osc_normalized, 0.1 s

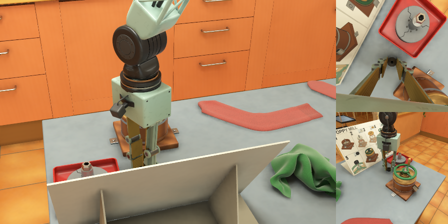R 689 464 27, 0 0 -100, 90 43 0, 34. Camera -110 643 706, 81 -25 -53, -29 -96 1

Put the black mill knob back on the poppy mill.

[0.001, 0.000, 0.051, -0.001, 0.001, 0.014, 0.75]
